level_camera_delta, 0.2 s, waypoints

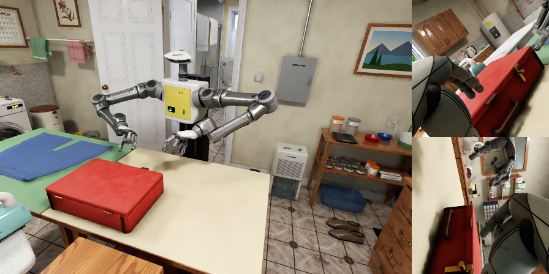R -413 550 1058, -3 60 -80, 89 -34 -29, 43, tips 12 10 134, 16 92 136, 7 47 80, -11 43 71. L -148 521 992, -43 87 -26, 74 50 45, 86, tips 10 0 134, 25 -102 136, 7 -102 136, -11 -43 71. Base. Camera 1497, 2 40 92, 100 -4 0

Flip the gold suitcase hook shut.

R490485525500500501525t497482499i501518500m500500501r500500500 L515495515500500500517t499509499i500490499m500490499r500500500 B500500500
